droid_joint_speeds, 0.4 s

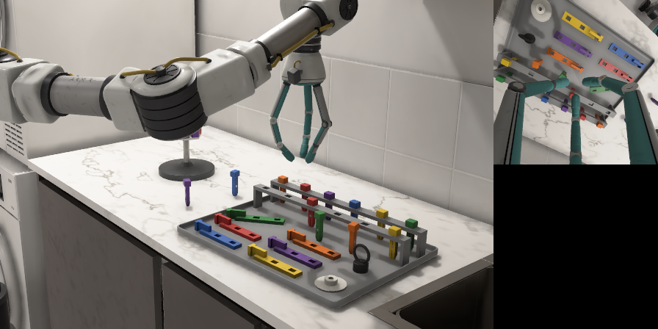R joints 94 71 -70 76 -95 112 89, 514 -506 193, 0 0 -100, -8 100 0, 26, tips 0 -19 200, 17 10 200, -17 10 200. Torso joints 353. Base. Camera -357 -1445 588, 59 75 -31, 79 -62 0

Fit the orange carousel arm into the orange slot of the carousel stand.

[-0.19, 0.07, -0.04, 0.06, 0.02, -0.22, 0.00, 0.85, 0.000, 0.000, 0.000, 0.000, 0.000, 0.000, 0.000, 0.000, 0.000, 0.000, 0.000, 0.000, 0.000]
